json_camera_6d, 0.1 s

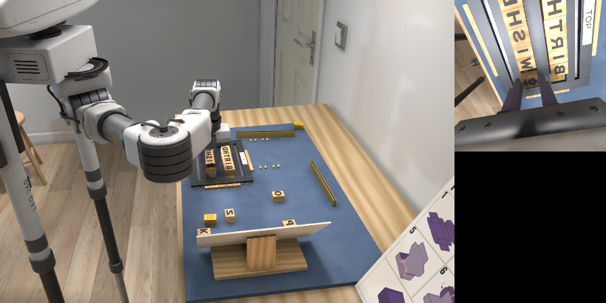R -47 40 1172, 2 87 50, 99 -8 9, 29. Base. Camera 677, -3 -86 -50
{"arm": {"position": [-0.047, 0.040, 1.172], "rotation": [-0.122, -0.494, 0.861, 0.992, -0.081, 0.095], "gripper": 0.029}, "base": [0.000, 0.000, 0.000]}

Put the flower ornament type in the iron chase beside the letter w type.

{"arm": {"position": [-0.047, 0.043, 1.175], "rotation": [-0.122, -0.494, 0.861, 0.992, -0.081, 0.094], "gripper": 0.023}, "base": [0.000, 0.000, 0.000]}
